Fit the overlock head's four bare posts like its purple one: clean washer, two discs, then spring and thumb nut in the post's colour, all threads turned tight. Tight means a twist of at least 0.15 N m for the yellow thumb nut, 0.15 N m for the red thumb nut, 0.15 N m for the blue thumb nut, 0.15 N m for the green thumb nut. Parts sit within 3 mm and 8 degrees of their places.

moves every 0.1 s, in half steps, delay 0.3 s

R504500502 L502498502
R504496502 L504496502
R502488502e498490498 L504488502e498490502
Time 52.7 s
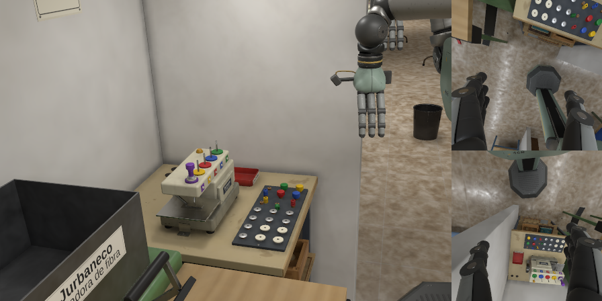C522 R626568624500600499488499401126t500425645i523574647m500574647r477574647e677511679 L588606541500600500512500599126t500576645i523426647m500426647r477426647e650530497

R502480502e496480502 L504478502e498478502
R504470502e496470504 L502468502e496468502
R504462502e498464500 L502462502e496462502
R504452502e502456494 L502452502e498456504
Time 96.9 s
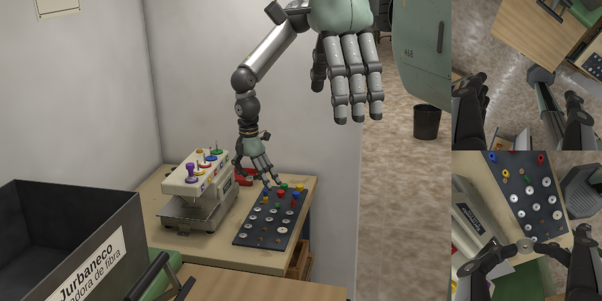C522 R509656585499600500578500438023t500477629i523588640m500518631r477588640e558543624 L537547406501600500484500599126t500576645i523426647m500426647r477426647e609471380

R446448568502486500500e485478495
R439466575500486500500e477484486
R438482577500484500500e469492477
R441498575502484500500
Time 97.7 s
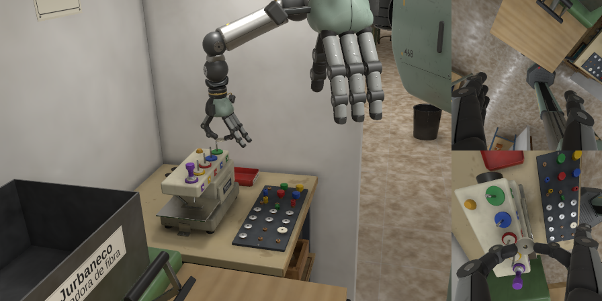C522 R486637614500600499591500457023t500477629i523588640m500518631r477588640e552537619 L537547406501600500484500599126t500576645i523426647m500426647r477426647e609471380

R494498511
hold
R500498500
hold
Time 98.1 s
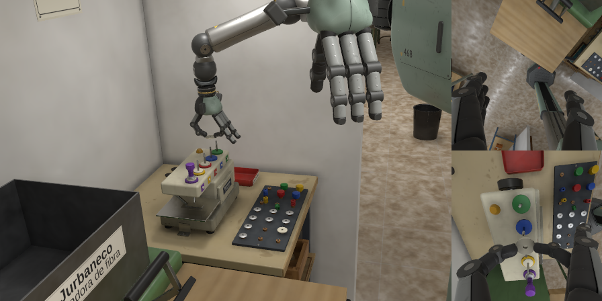C522 R480638621500600499594500465023t500477629i523588640m500518631r477588640e548537616 L537547406501600500484500599126t500576645i523426647m500426647r477426647e609471380

hold
hold
hold
hold
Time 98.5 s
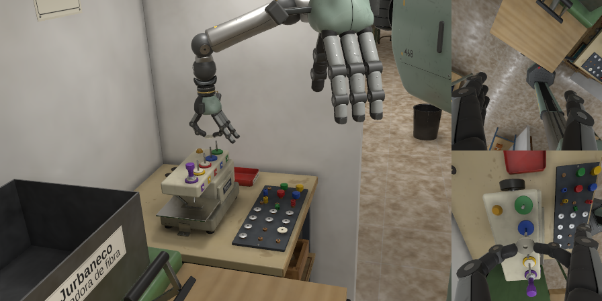C522 R479638622499600500594501465023t500477629i523588640m500518631r477588640e548538615 L537547406501600500484500599126t500576645i523426647m500426647r477426647e609471380

R506496497
hold
hold
hold
hold
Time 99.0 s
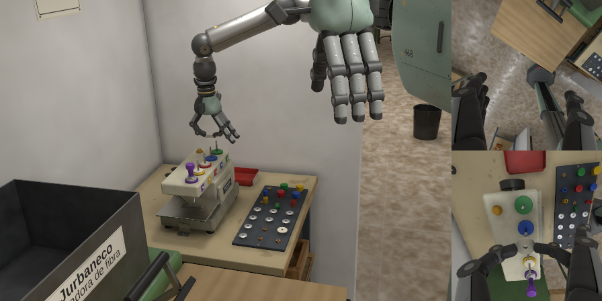C522 R480638622499600500594501465023t500477629i523588640m500518631r477588640e548537616 L537547406501600500484500599126t500576645i523426647m500426647r477426647e609471380

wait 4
R502510498
R502524498
R502528498
R502526500
R502520500
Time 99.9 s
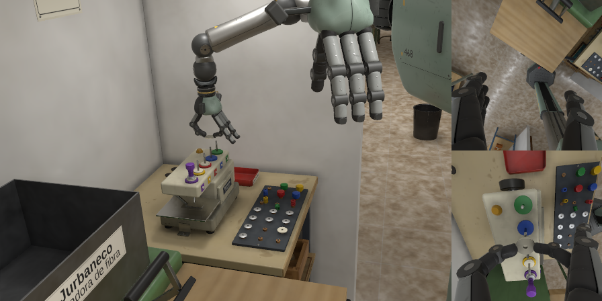C522 R480640622499600500594501465023t500477629i523588640m500518631r477588640e547539615 L537547406501600500484500599126t500576645i523426647m500426647r477426647e609471380

R504512497
R504508497
R502508498
R502512498
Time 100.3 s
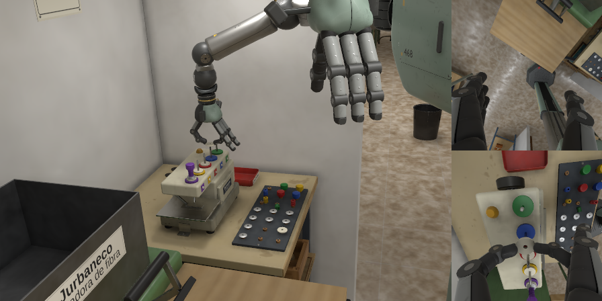C522 R479646622499600500594500465023t500477629i523588640m500518631r477588640e546541614 L537547406501600500484500599126t500576645i523426647m500426647r477426647e609471380

R504518497
R504522499
R502526498
R504524497
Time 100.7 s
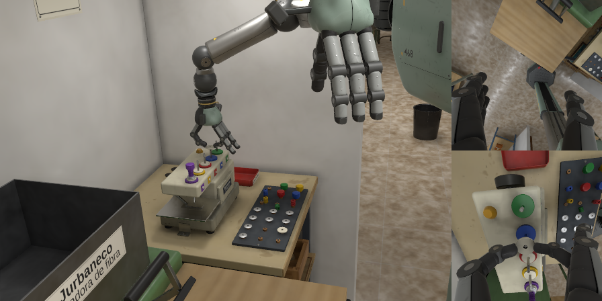C522 R479649622499600500594501465023t500477629i523588640m500518631r477588640e546543613 L537547406501600500484500599126t500576645i523426647m500426647r477426647e609471380

R504520497t500502499i500504497m500497499r500504497
R504512499t500501500i500502499m500499500r500502499
R502506500t500499500i500501500m500501500r500501500
R502502498
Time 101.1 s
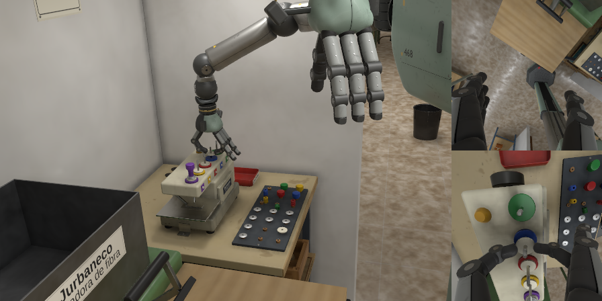C522 R479654622499600500594501465023t500477629i523588640m500518631r477588640e545546611 L537547406501600500484500599126t500576645i523426647m500426647r477426647e609471380

R504502497t500498500m500502500
Rt500496500i500506496m500505500r500506496
Rt500494500i500510493m500508500r500510493
Rt500496500i500508494r500508494
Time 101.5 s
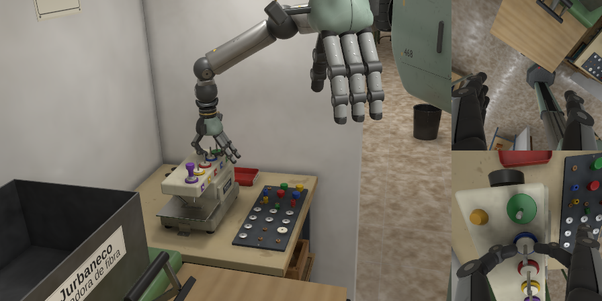C522 R479656622499600500594501465024t500476629i523588641m500518631r477588641e544547611 L537547406501600500484500599126t500576645i523426647m500426647r477426647e609471380

Rt500498500i500510492r500510492
hold
R502490498i500507494r500507494
R502474498
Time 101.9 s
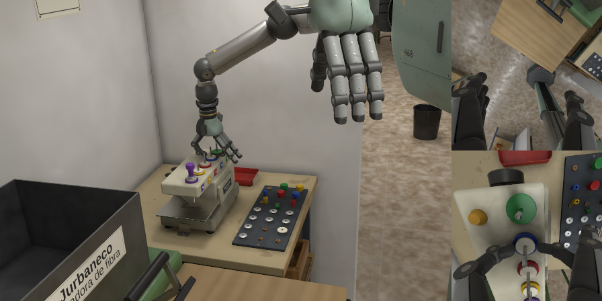C522 R479657622499600500594501465035t500472629i523594636m500525631r477594636e544547611 L537547406501600500484500599126t500576645i523426647m500426647r477426647e609471380

R504454499i500503497r500503497
R504434499
R514428489500498500500i500504497r500504497
R536438466500494500500
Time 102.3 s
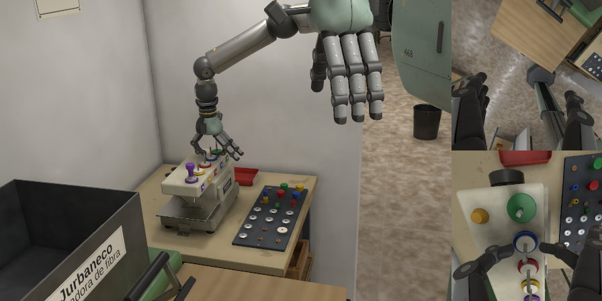C522 R479653622499600500594501465037t500472629i523600632m500526631r477600632e545545612 L537547406501600500484500599126t500576645i523426647m500426647r477426647e609471380

R557464446500492498500e538474537
R567492434500492498500i500501499r500501499e536486530
R570516431500492500500
R568534432500492500500
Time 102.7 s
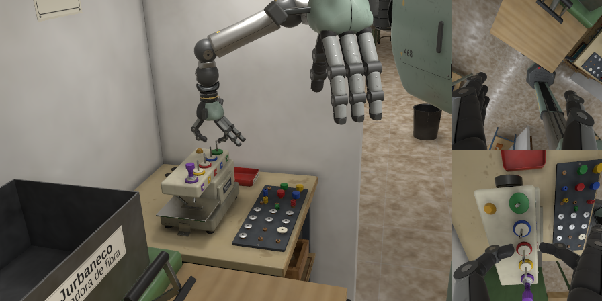C522 R484640617499600500595501468037t500472629i523602630m500526631r477602630e553537620 L537547406501600500484500599126t500576645i523426647m500426647r477426647e609471380

R565546434500490500500
R561552437500490498500
R561556439498490498500
R561558439498490500500
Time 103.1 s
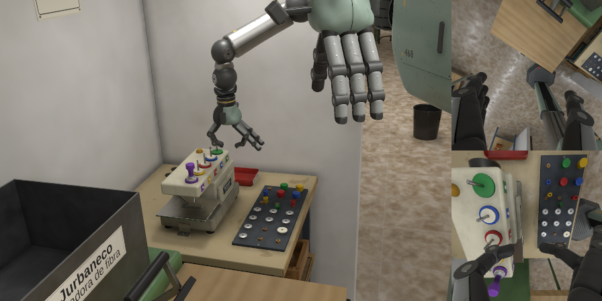C522 R498645602499600500597501474037t500472629i523603629m500526631r477603629e560539625 L537547406501600500484500599126t500576645i523426647m500426647r477426647e609471380

R562558441500492500500
R560556441500492500500e483518487
R558556442498490500500
R558558440498490500500
